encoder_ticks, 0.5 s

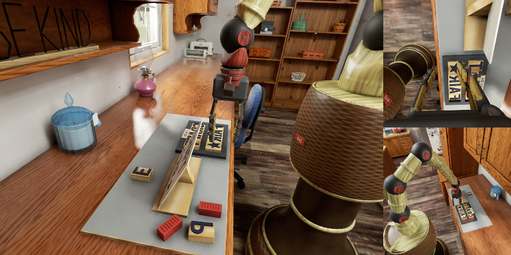R joints -11 18 32 104 -1 26 115, 513 92 87, 0 -1 -100, 97 -23 0, 56. Torso joints 228. Camera 656 652 396, -7 -89 -45, -100 6 4
1923,2250,2415,3227,2037,2344,3358,56,228

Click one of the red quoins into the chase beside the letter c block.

1785,2317,2385,3134,2048,2401,3480,56,228
